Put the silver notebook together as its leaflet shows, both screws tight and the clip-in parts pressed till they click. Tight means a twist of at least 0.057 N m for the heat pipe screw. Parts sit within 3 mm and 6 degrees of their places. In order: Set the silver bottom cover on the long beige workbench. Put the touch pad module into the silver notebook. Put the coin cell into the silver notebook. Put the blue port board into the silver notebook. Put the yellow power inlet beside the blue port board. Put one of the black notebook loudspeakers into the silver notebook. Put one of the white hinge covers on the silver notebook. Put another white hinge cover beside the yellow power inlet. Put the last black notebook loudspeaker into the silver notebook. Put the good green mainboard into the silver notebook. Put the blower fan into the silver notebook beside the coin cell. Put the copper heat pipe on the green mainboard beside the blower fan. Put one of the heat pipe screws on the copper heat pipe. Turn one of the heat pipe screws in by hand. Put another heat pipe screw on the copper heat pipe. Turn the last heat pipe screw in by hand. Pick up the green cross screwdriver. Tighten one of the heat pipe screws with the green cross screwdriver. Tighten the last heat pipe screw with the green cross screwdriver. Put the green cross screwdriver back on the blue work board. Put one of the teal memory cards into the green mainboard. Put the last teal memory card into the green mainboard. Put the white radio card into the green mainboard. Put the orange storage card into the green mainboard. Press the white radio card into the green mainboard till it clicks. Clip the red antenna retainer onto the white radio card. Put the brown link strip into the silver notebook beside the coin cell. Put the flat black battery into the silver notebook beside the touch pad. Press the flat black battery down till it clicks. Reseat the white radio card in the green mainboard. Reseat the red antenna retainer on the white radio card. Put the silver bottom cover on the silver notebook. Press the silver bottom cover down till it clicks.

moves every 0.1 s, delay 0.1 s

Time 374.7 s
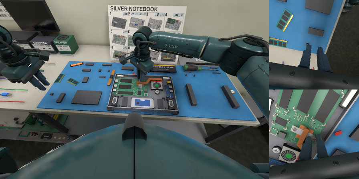C551 R511606347500600499425501566013e575547310 L409590322500600501494501400016e371534257 E500552

R500500500499441500500
R500500500499441500500
R500500500500441500500
R500500500500445500487
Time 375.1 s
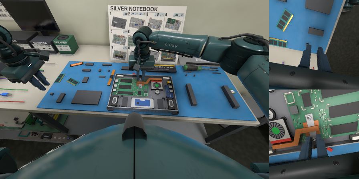C551 R511606347500600498400500494013e575546310 L409590322500600501494501400016e371534257 E500552

R501500500500466500500
R500500500500488500500
hold
R500500500500504500500
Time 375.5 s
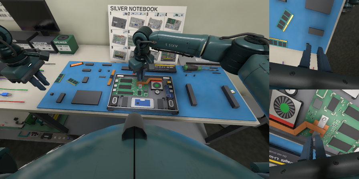C551 R511606347500600499417499444007e575546310 L409590322500600501494501400016e371534257 E500552

R500500500500525500500
R500500500500547500500
R500500500500557500500
R500500500500559500500
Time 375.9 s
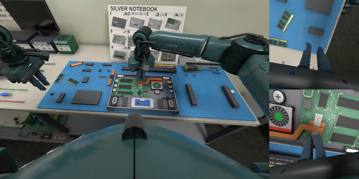C551 R511606347500600499401500488007e575546310 L409590322500600501494501400016e371534257 E500552

R500500500500560500500
R500500500500559500500
R500500500500559500500
R500500500500560499500
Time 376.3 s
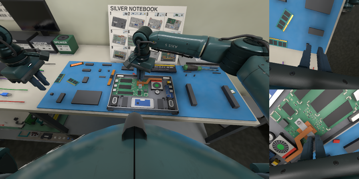C551 R511606347500600499429501570007e575547310 L409590322500600501494501400016e371534257 E500552

R500500500500559499500
R500500500501558500500
R500500500501559500500
R500500500500559500500
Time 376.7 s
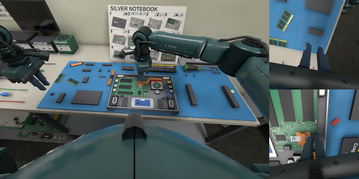C551 R511606347500600499511501599007e575548310 L409590322500600501494501400016e371534257 E500552

R500500500500559500500
R500500500500559500500
R500500500500559500500
R500500500500559499500
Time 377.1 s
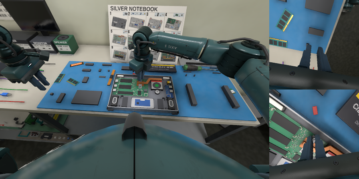C551 R511606347500600499584501554007e575550309 L409590322500600501494501400016e371534257 E500552

R500500500500559499500e500498500
R500500499500559500500
R500500499500559500500
R500500499500559500500
